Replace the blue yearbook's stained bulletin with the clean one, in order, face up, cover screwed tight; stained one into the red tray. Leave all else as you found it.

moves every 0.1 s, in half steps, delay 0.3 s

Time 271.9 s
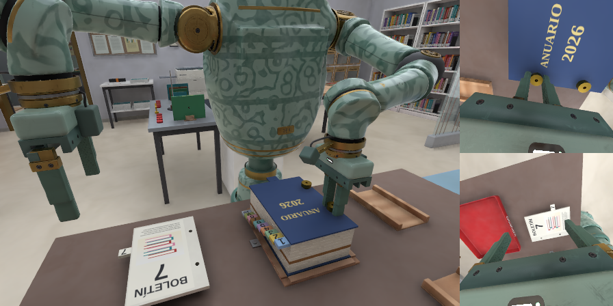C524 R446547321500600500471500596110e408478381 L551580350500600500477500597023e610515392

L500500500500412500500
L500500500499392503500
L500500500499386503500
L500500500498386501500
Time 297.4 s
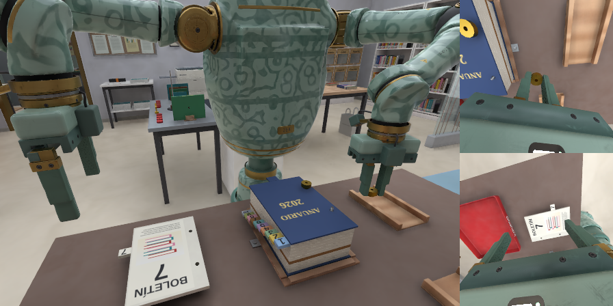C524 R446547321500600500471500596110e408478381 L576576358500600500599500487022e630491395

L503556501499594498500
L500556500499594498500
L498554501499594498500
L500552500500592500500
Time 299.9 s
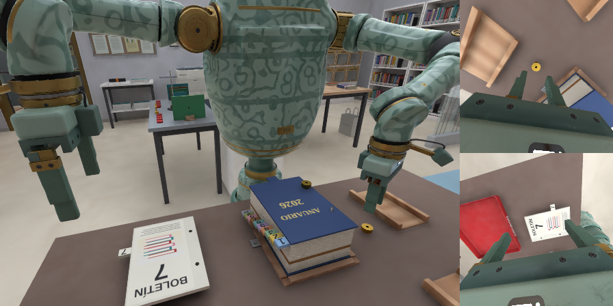C524 R446547321500600500471500596110e408478381 L579584358500600500421500439038e634504400

L454488520499588498500
L449496523501588497500
L444498523502588499500
L442500523500588500500
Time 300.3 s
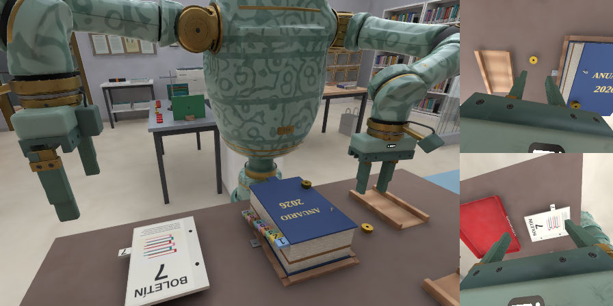C524 R446547321500600500471500596110e408478381 L575575360500600500400500499038e634501399

L445500525500590500500
L445500525500588500500
L445500525500588500500
L444500523500588500500
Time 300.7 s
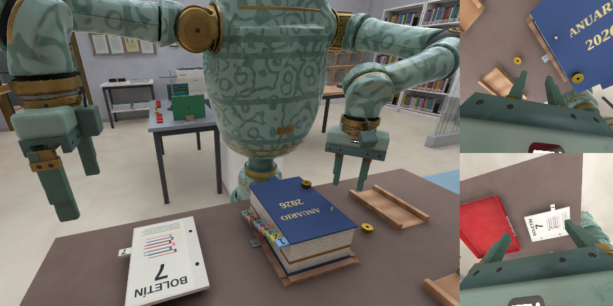C524 R446547321500600500471500596110e408478381 L564575365500600500419500559038e628504396

L446500522502586499500
L454500520502572499500
L465500516500554500500
L482500510498530501500
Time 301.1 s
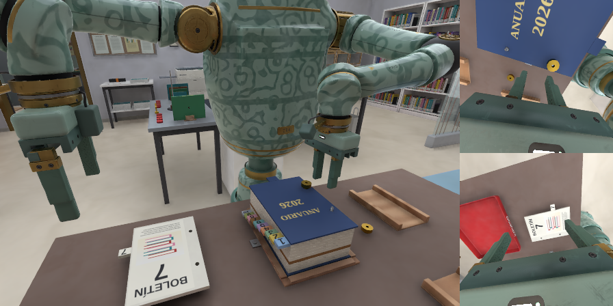C524 R446547321500600500471500596110e408478381 L552575370500600500471500596038e620508393

L495500504
hold
hold
hold
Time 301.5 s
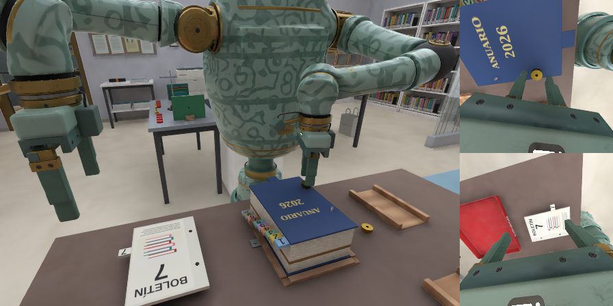C524 R445547321500600500471500596110e408478381 L545575373500600500511500599038e615510391

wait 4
L501508502
L501520502
L501526502
L500522500
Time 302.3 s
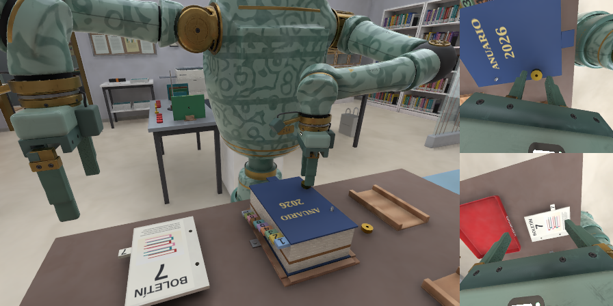C524 R445547321500600500471500596110e408478381 L545575373500600500511500599038e615510391

L500514500
hold
hold
L501498502500500500477
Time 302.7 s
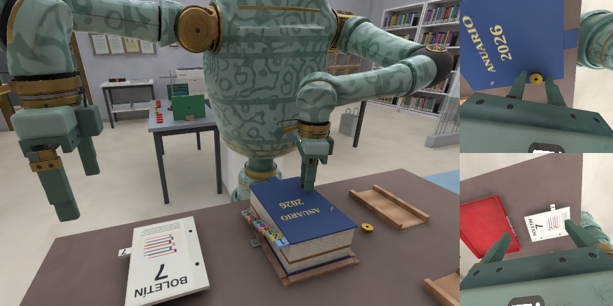C524 R446547321500600500471500596110e408478381 L545579373500600500511500599038e614513392

hold
hold
hold
L501500502500494500500
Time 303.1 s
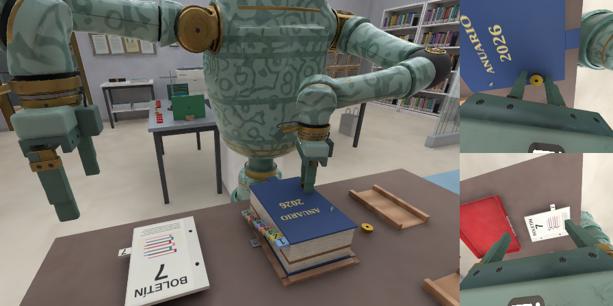C524 R445547321500600500471500596110e408478381 L545580373500600500511500599023e614513392

L501500502500454500490
L500498500500412500500
L500498500501390502500
L500498500501386502500
L500498500499384503500
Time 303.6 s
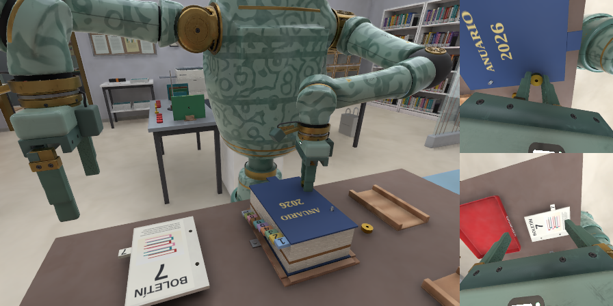C524 R445547321500600500471500596110e408478381 L545580373500600500499500600022e614513392

L500498500498384501500
L500498500498384501500
L500498500498384501500
L500498500498386501500
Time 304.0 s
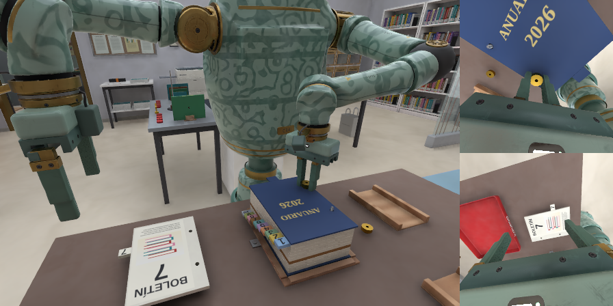C524 R445547321500600500471500596110e408478381 L545580373500600500427500568022e614509391

L500500500499386503500
L500500500499384503500
L500498500498384501500
L502498499498386501500
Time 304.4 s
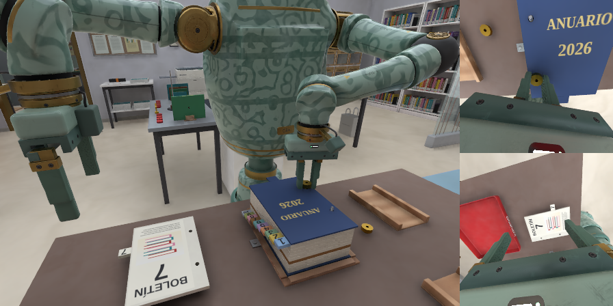C524 R445547321500600500471500596110e408478381 L545580373500600500400500493022e613506390

L502498499499386503500
L502498499499384503500
L502498499498384501500
L502500499498386501500
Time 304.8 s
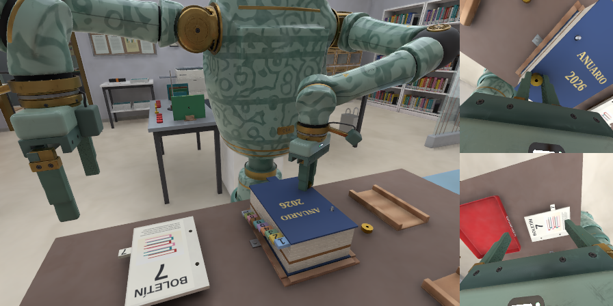C524 R445547321500600500471500596110e408478381 L545580373500600500438501422022e612502388

L500500500498386501500
L501500502498384501500
L501500502498384501500
L501500502498386501500
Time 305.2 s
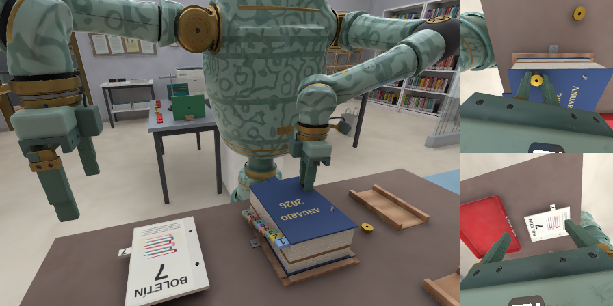C524 R445547321500600500471500596110e408478381 L545580373500600501516501401022e611498387

L501500502498386501500
L501500502498386501500
L501500502498384501500
L499500503499384503500
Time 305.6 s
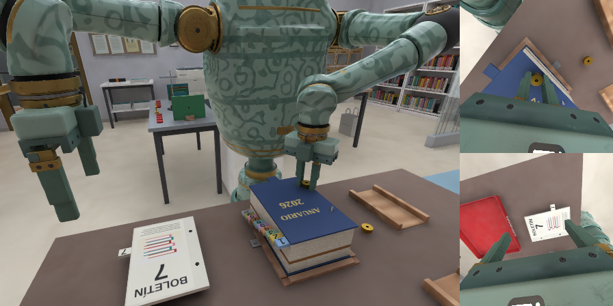C524 R445547321500600500471500596110e408478381 L545580373500600501583500445022e609494386

L499500503499384503500
L499500503499386503500e493484498
L499500503499394503500
L499500503499430503500
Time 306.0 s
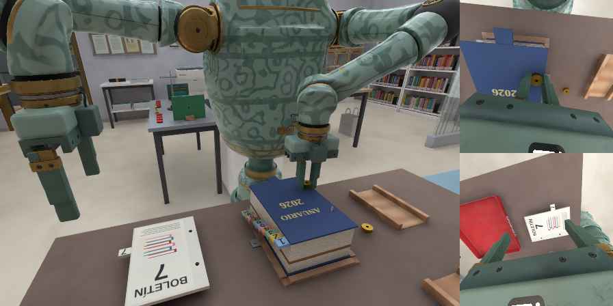C524 R446547321500600500471500596110e408478381 L545580373500600500597500524022e607489386

hold
hold
hold
L501500502500500500500
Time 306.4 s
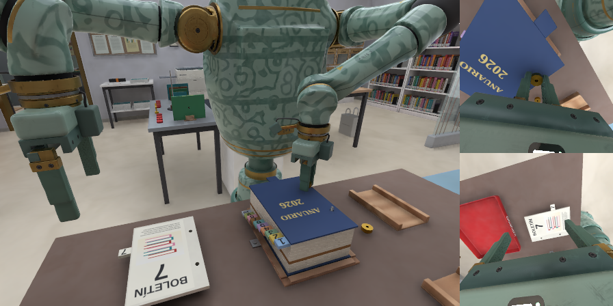C524 R446547321500600500471500596110e408478381 L545580373501600500558499581022e605486385

hold
hold
hold
L501500502500500500500
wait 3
L498500501500546500516
L498500501500592500500
L498500501500614500500
L500498500500614500500
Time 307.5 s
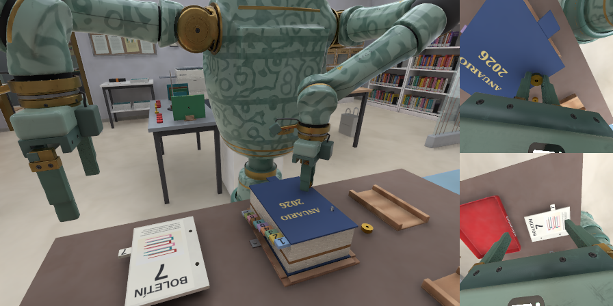C524 R445547321500600500471500596110e408478381 L545580373501600500556499583022e605486385

L501498502500614500500
L501500502499614498500
L500500500499612498500
L500500500499612498500
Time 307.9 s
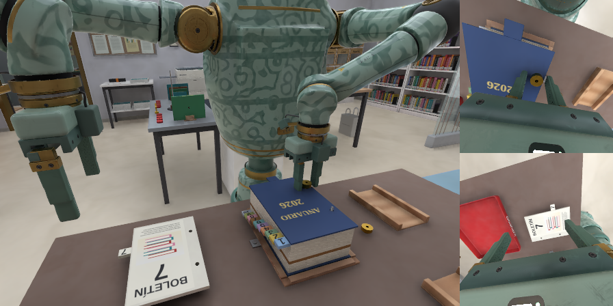C524 R446547321500600500471500596110e408478381 L545580373500600500597500525038e608490386

L500498500499614498500
L501498502501614497500
L501498502502612499500
L502500499500612500500
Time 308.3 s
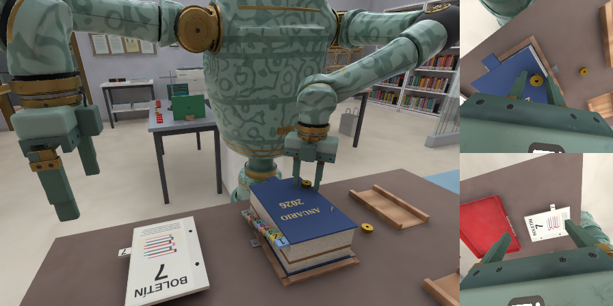C524 R445547321500600500471500596110e408478381 L545580373500600500585500447038e610494387

L500500500500614500500
L500500500499614498500
L501500502499612498500
L501500502499614498500
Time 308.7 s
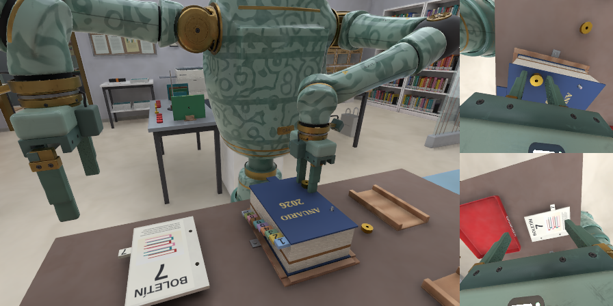C524 R445547321500600500471500596110e408478381 L545580373500600500519500402038e611498387

L501500502499614498500
L500498500500612500500
L500498500500612500500
L500500500499614498500e504524507
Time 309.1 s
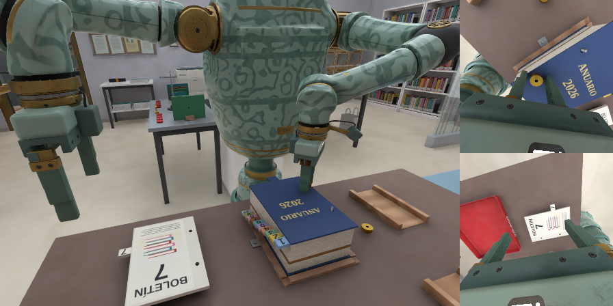C524 R445547321500600500471500596110e408478381 L545580373500600500442500419038e612502388

L500500500499614498500
L501500502502612499500
L501498502502614499500
L501500502500614500500
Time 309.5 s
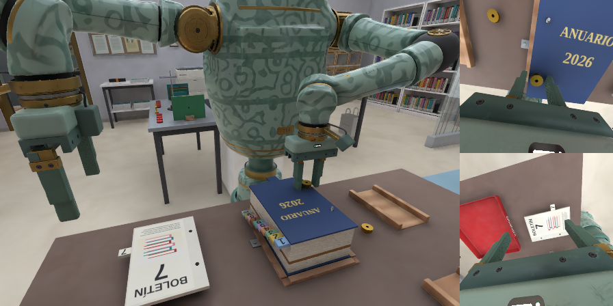C524 R446547321500600500471500596110e408478381 L545580373500600500401500487038e613505389

L500500500499614498500
L500500500499612498500
L500498500500612500500
L501498502500598500477
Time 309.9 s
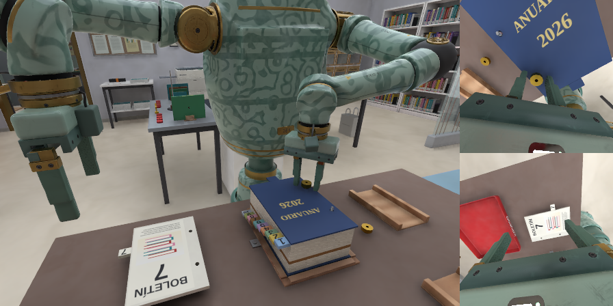C524 R445547321500600500471500596110e408478381 L545580373500600500423500563038e614509391

L501500502500524500500
L501500502500440500500
L500500500501394502500
L500500500501386502500
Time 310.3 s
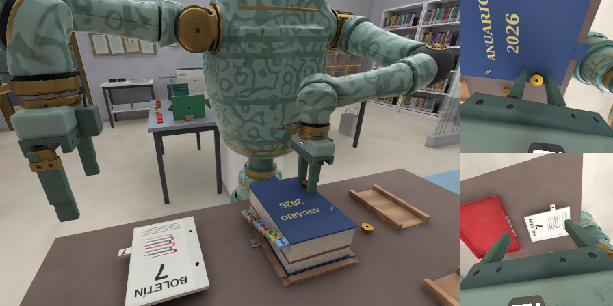C524 R445547321500600500471500596110e408478381 L545579373500600500489500599035e614512392

L500500500498384501500
L500500500500384500490
L500500500498386501500
L500500500498386501500
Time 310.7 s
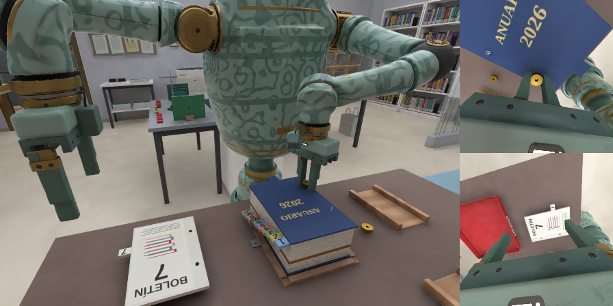C524 R445547321500600500471500596110e408478381 L545579373500600500436500577022e614509391

L500500500498386501500e497490497
L500500500498386501500
L500500500499386503500
L500500500499384503500
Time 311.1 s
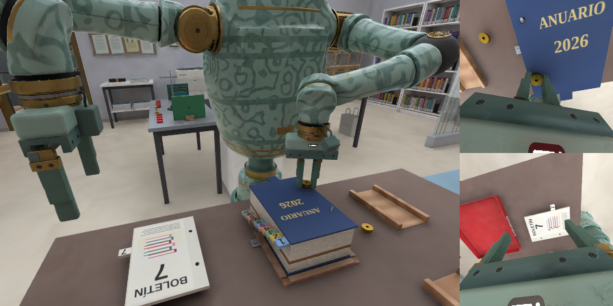C524 R445547321500600500471500596110e408478381 L545579373500600500400500505022e613505389

L502500499499384503500
L502500499499386503500
L502500499498386501500
L502500499498386501500
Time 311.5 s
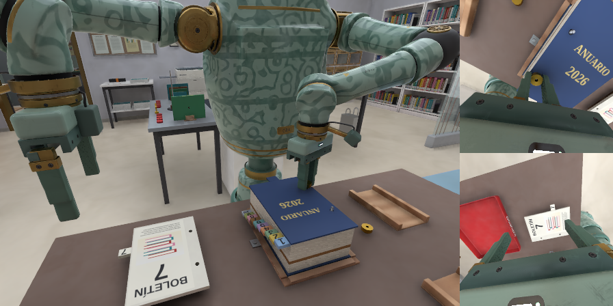C524 R445547321500600500471500596110e408478381 L545579373500600500428500430022e612503389

L500500500498386501500
L500500500498386501500
L501500502499384503500
L501500502498384501500
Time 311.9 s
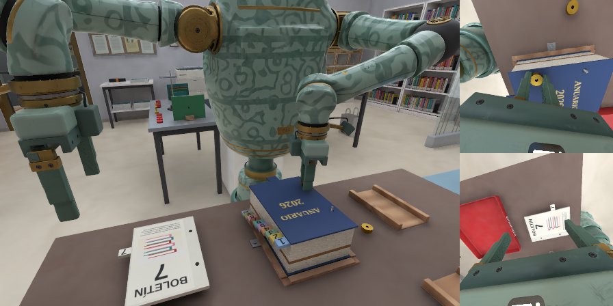C524 R445547321500600500471500596110e408478381 L545579373500600501502501400022e611499388

L501500502498386501500
L501500502498386501500
L501500502498386501500
L499500503498386501500
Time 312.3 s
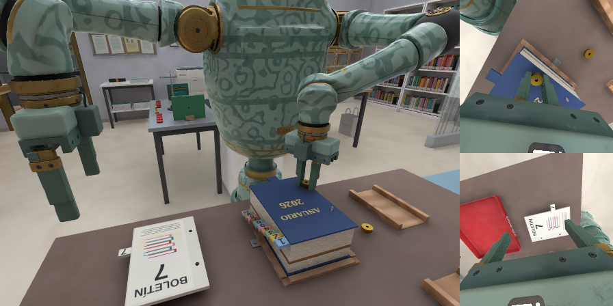C524 R445547321500600500471500596110e408478381 L545579373500600501575500434022e610495387

L499500503499386503500
L499500503499386503500
L499500503499386503500
L499500503499392503500
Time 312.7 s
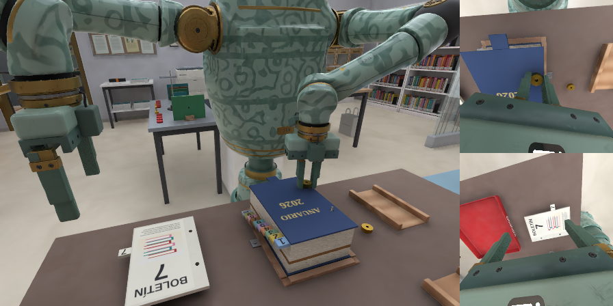C524 R446547321500600500471500596110e408478381 L545579373500600500599500510022e608490386

L498500501499430503500
hold
hold
hold
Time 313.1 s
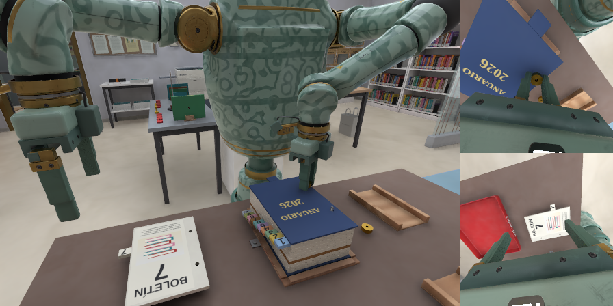C524 R446547321500600500471500596110e408478381 L545579373501600500562499579022e605485385

L496500501500546500516
L496500501500592500500
L498500501500614500500
L502500499500616500500
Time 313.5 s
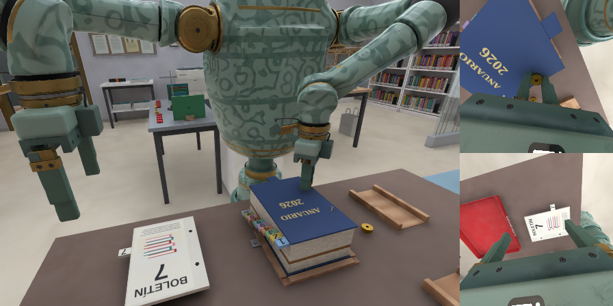C524 R446547321500600500471500596110e408478381 L545579373501600500551499586022e605484385

L502500499500614500500
L500498500500614500500
L501498502500614500500
L501500502499614498500
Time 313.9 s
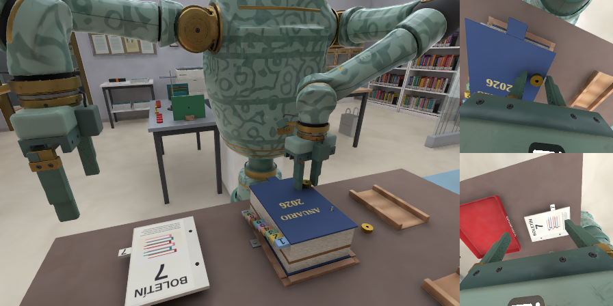C524 R445547321500600500471500596110e408478381 L545580373500600500595500530038e607489386

L501500502499614498500
L500500500499614498500
L500500500500616500500e510526505
L500500500500616500500
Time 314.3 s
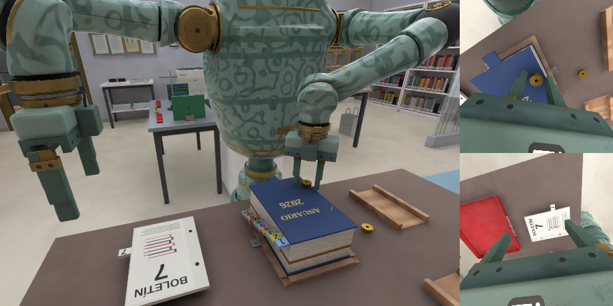C524 R445547321500600500471500596110e408478381 L545579373500600500587500451038e609493386

L501498502499614498500
L500498500499614498500
L500500500499614498500
L500500500499614498500
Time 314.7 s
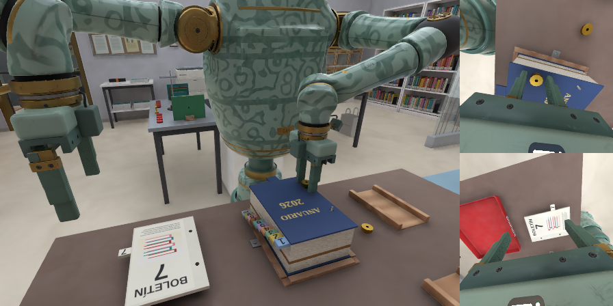C524 R445547321500600500471500596110e408478381 L545580373499600500523500403038e611498387

L503500501499614498500
L501500502502614499500
L500498500502614499500
L500498500499614498500
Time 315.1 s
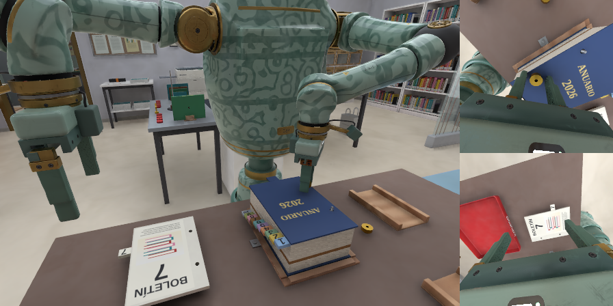C524 R445547321500600500471500596110e408478381 L545579373500600500444500417038e612501388

L501500502499614498500
L501500502500614500500e505524509
L500500500500614500500
L500500500500614500500
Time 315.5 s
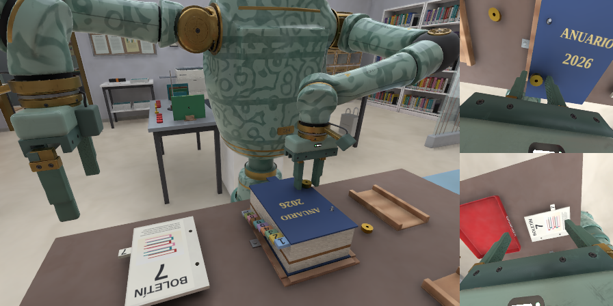C524 R445547321500600500471500596110e408478381 L545579373500600500401500484038e613505389

L501500502499616498500
L501498502499614498500
L501498502500614500500
L500500500502600499477
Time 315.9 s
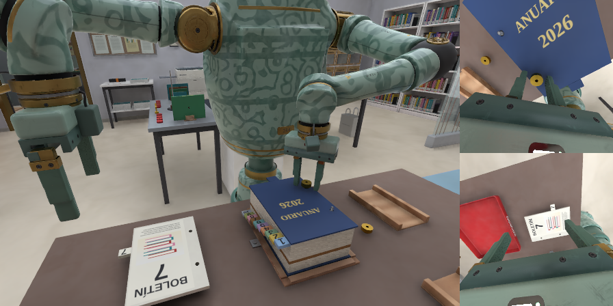C524 R446547321500600500471500596110e408478381 L545579373500600500421500562038e614509391

L500500500500524500500
L498500501500440500500
L500498500500394500500
L500498500498384501500
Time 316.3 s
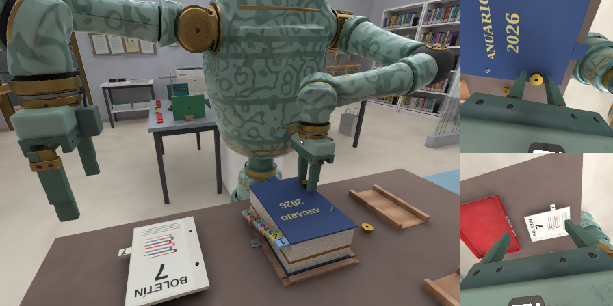C524 R446547321500600500471500596110e408478381 L545579373500600500488500599032e614512392

L500498500498384501500
L500498500499386503490e499490496
L500498500499386503500
L500498500498386501500
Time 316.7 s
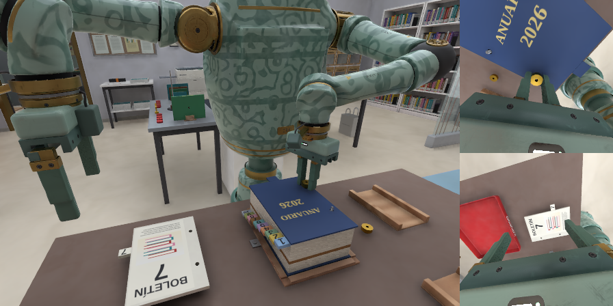C524 R446547321500600500471500596110e408478381 L545579373500600500435500576022e614509391

L500498500498384501500
L500498500498384501500
L500498500499386503500
L500498500499386503500
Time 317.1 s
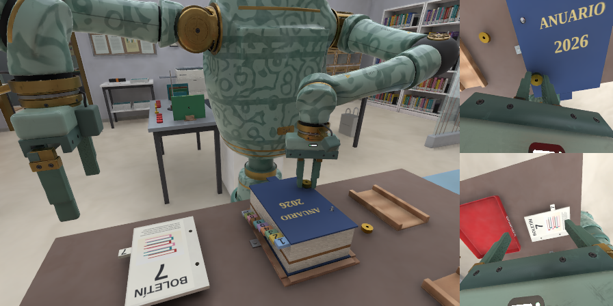C524 R445547321500600500471500596110e408478381 L545579373500600500400500505022e613506390

L502498499499386503500
L502498499498386501500
L502498499498386501500
L502498499498386501500
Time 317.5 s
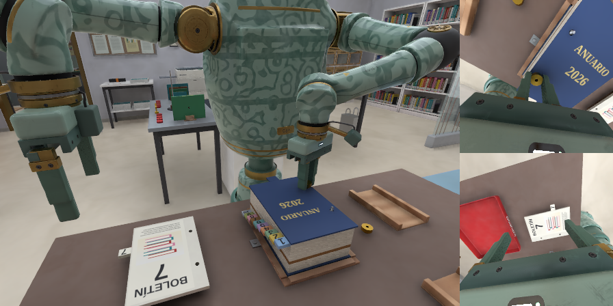C524 R445547321500600500471500596110e408478381 L545579373500600500429500430022e612502388

L502498499498386501500
L500498500498384501500
L501498502498384501500
L501498502498386501500
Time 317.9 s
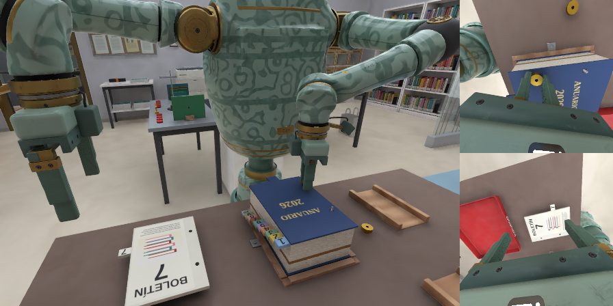C524 R445547321500600500471500596110e408478381 L545579373500600501503501400022e611498387

L501498502498386501500e497486499
L501498502498386501500
L501498502498386501500
L499498503498386501500
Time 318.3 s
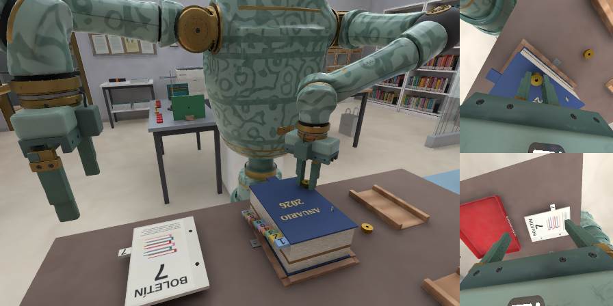C524 R445547321500600500471500596110e408478381 L545579373500600501576500435022e609494386

L499500503498386501500
L499500503499386503500
L499500503499386503500
L499500503498392501500
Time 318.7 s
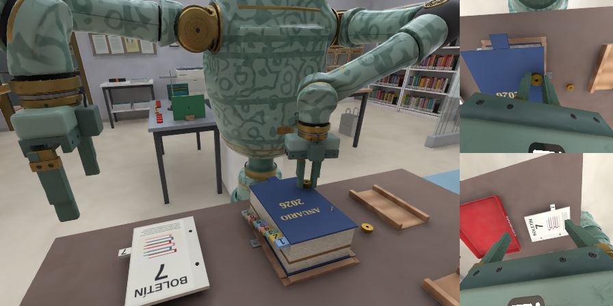C524 R446547321500600500471500596110e408478381 L545579373500600501599500511022e608490386

L498500501498430501500
hold
hold
hold
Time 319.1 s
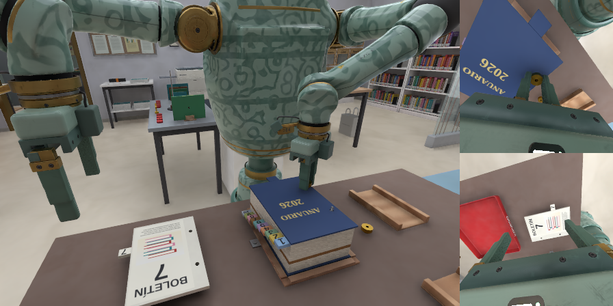C524 R446547321500600500471500596110e408478381 L545579373501600501561499579022e605485385

L496500501498546501516
L496500501500592500500
L498500501500614500500
L502498499500616500500
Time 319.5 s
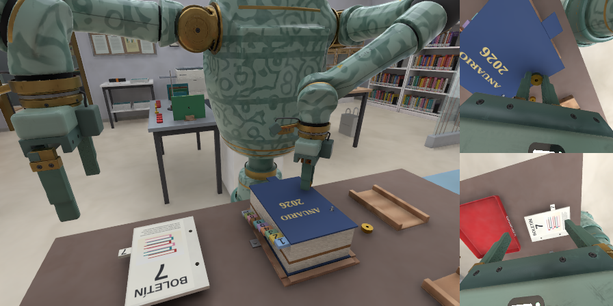C524 R446547321500600500471500596110e408478381 L545579373501600501551499586022e605485385

L503498501500616500500
L501498502499614498500
L500500500499614498500
L500500500499614498500
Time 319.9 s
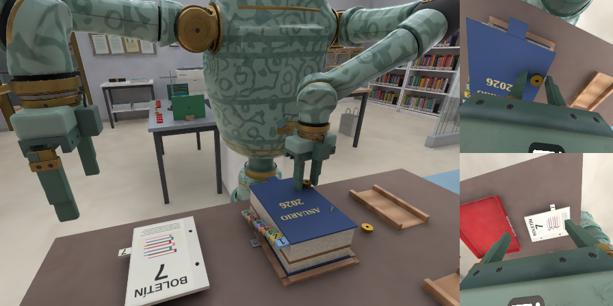C524 R445547321500600500471500596110e408478381 L545579373500600500595500531038e607489386

L500500500500614500500
L500500500500616500500
L500500500499616498500
L503498501499614498500
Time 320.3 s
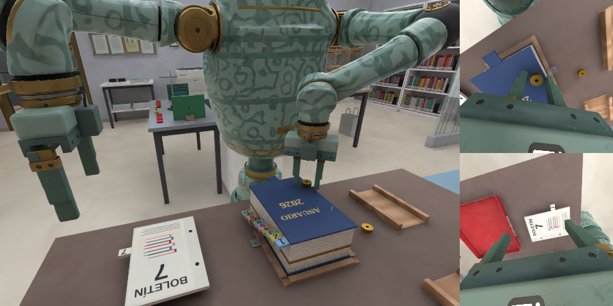C524 R445547321500600500471500596110e408478381 L545579373500600500587500451038e609493386

L501498502501614497500
L501500502499614498500
L500500500500614500500
L500500500500614500500e506526506
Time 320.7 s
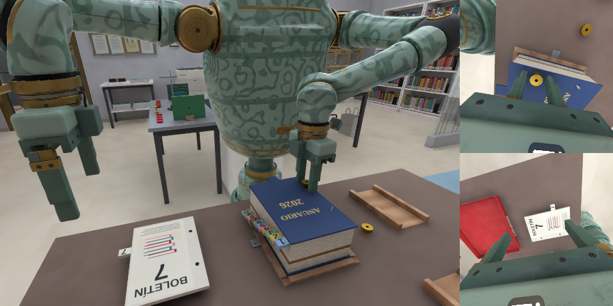C524 R445547321500600500471500596110e408478381 L545579373500600500523500403038e611497387

L502500499499614498500
L501500502499616498500
L501498502499614498500
L498498501500614500500
